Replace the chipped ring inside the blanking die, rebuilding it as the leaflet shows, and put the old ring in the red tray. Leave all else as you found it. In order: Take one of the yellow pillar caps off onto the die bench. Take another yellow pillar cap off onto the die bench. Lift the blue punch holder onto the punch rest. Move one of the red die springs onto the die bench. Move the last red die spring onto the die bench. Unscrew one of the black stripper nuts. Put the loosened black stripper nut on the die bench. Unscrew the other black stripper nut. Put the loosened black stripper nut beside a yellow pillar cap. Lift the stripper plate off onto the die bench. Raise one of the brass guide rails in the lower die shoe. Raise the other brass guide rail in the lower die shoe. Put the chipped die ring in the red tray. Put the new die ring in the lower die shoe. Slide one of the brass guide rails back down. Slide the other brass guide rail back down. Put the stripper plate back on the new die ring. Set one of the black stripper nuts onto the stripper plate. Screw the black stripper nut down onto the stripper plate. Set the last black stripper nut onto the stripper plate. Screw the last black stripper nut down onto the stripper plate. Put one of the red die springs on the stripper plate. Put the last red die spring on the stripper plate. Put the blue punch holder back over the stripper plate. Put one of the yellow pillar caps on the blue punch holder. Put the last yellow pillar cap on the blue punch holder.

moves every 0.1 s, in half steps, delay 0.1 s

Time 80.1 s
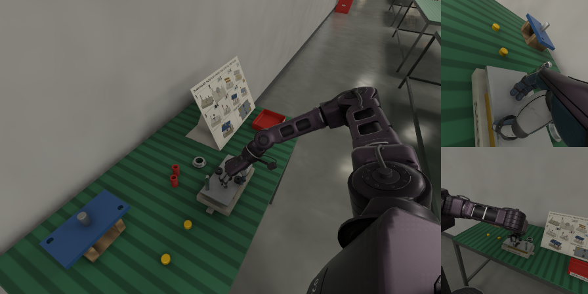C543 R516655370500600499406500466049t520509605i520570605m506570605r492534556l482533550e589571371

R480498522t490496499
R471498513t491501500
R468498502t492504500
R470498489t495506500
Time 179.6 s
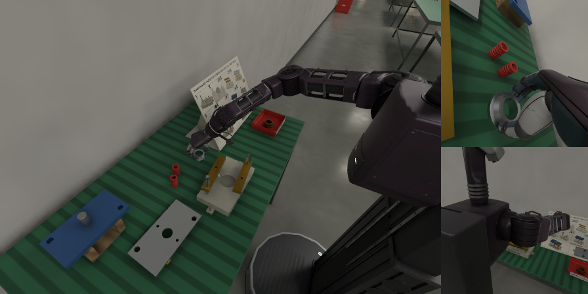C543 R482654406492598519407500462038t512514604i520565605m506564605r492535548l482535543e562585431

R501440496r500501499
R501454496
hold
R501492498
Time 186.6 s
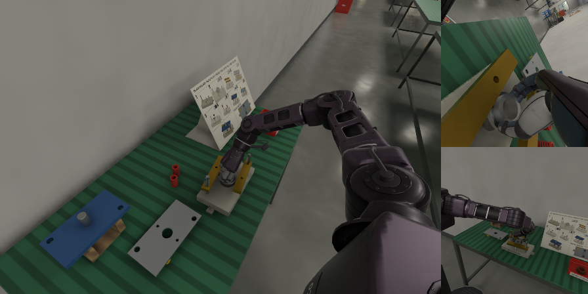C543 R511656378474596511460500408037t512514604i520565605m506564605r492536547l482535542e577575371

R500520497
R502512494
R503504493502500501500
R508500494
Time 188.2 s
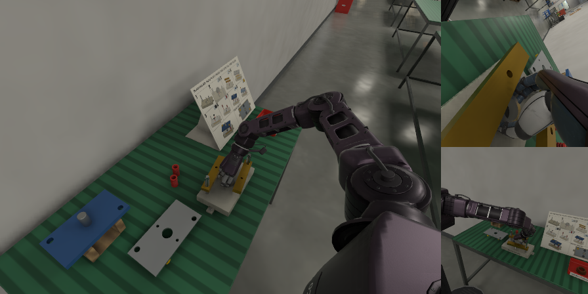C543 R512661378480598508460500408037t511514604i521564605m504564605r492536547l482535542e572577372

Rt503519496i499490498m500492498
Rt501507499i500497499m500497499
Rt500499500i500501500m500501500
Rt500497500i500503500m500503500
Rt500496500i500506500m500505500
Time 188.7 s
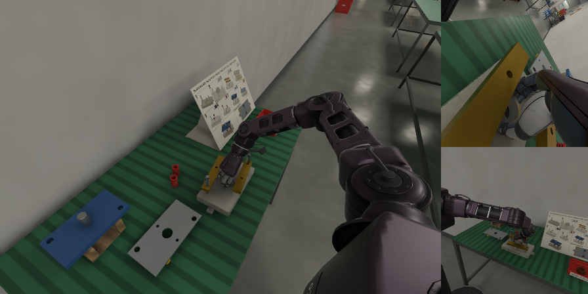C543 R512661378480598508460500408040t511512604i521565605m504565605r492536547l482535542e572577372

Rt501495500i500508500m500507500r500500503l500499503
R500500497t502497500i500509500m501504500r500499503
Ri500508500r500498506l501498505
R498500499t501501500i500504500r500499503l500499502
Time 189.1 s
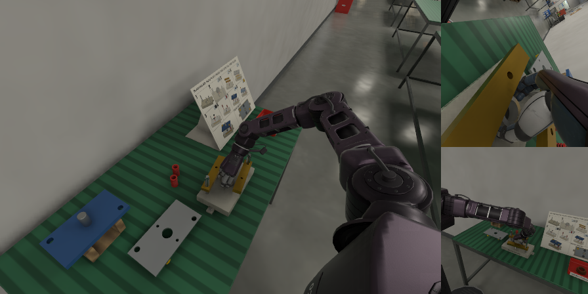C543 R512661378480598508460500408051t511507604i520571605m505571605r492535549l481534545e572577372

Rr500500503l500500501
Ri500501500r500500502l500500501
hold
Ri500499500r500500502
Rl500500501
Ri500498500r500500501l500500501
Rl500500501
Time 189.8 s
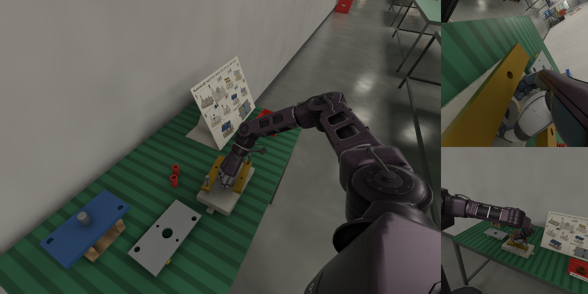C543 R512661378480598508460500408052t512508604i520574605m505571605r492534555l482533549e572577372

R498502499i499497500l501500501
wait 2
R498476499t500504500i500494500m500495500l500500501
R499448502501504498500
R495420506498522496500t500501500i501499500m500499500
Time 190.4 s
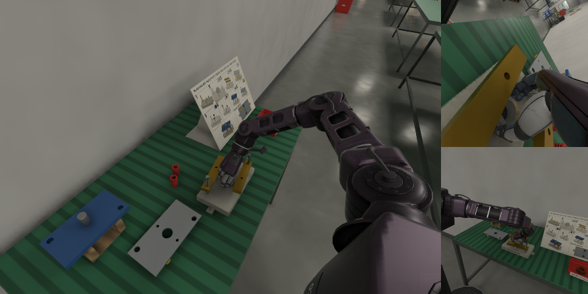C543 R512658378481598508460500408046t513510604i519569605m505568605r492534555l482533550e572576372

R491412511497540495500t500507499i500497500m500497499l500500499
R490432515495554493500t500501500i500499500m500499500l501500500
R488462518495558493500t501509499i500495500m500495499r500500499l500500499
R486482520494564495500t500498500i500499500m500501500r500499500l500500501
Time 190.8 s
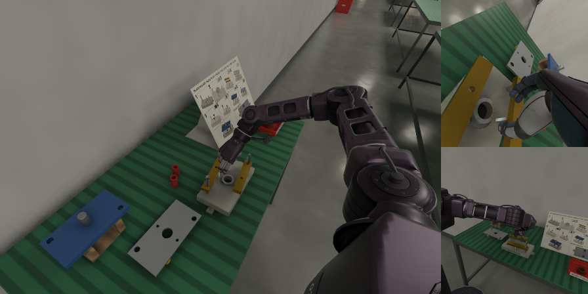C543 R510644381487599511436500423039t513514604i520567605m505566605r492534555l482533550e581571371

R485488521494570495500m500501500
R484490523491572495500r500500501
R484492523491572495500
R485494521490572497500
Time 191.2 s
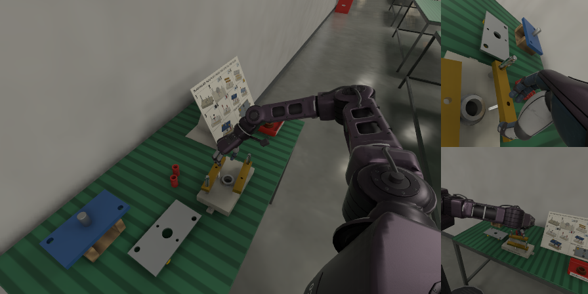C543 R508642386496599510409500460040t512513604i520566605m505566605r492534556l482533551e584570370

R487494523490574500500l500500499
R487498523490574500500
R487500523492572501500
R486502520493562502500
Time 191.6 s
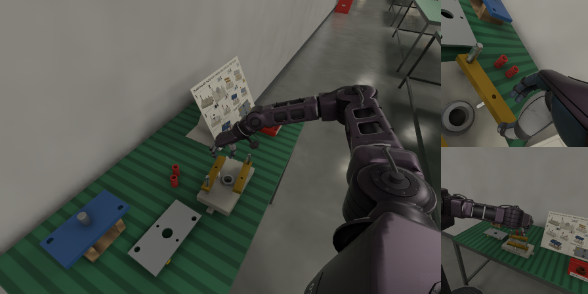C543 R506642390501600504400500508041t512512604i520566605m505566605r492534556l482533550e585569369

R489502514493548502500
R494500508496530502500
hold
hold
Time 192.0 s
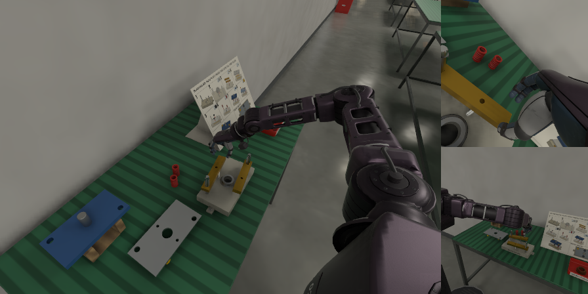C543 R504642393500600500407500536041t512512604i520566605m505566605r492534556l482533550e584570370

hold
hold
hold
R500524497
R501546498
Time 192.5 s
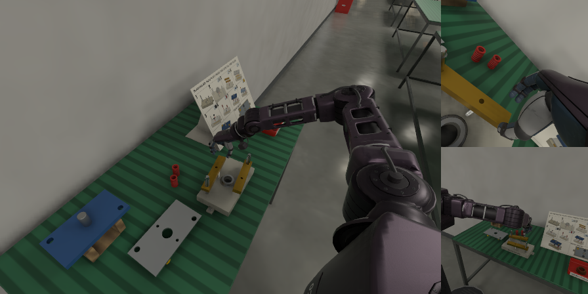C543 R504642393500600500407500536041t512512604i520566605m505566605r492534556l482533550e584570370

R501552498
R500540497
R500522497
hold
